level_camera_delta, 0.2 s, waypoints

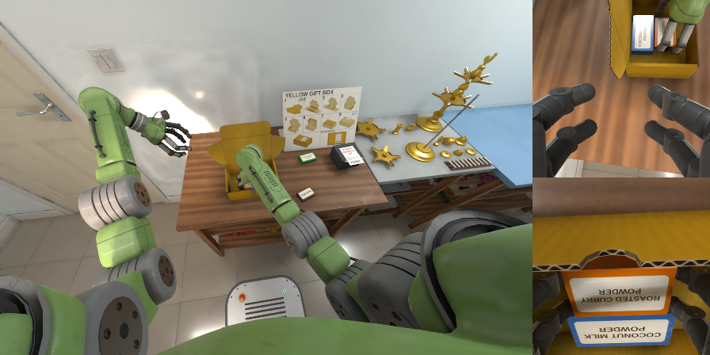R -66 712 461, -3 98 20, -99 0 -16, 84, tips 18 -51 147, 18 49 146, -18 49 147, -18 -51 147. L -312 491 499, 55 80 22, 22 11 -97, 44, tips 19 30 146, 18 -30 147, -18 -30 147, -18 30 147. Base. Head -8 55. Camera 1518, 0 82 57, 100 0 0

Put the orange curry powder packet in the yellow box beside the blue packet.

R501506500500500500485t500511500i500483499m500483499r500518500 L500500500500500500500t500501500i500500500m500500500r500500500 B500500500
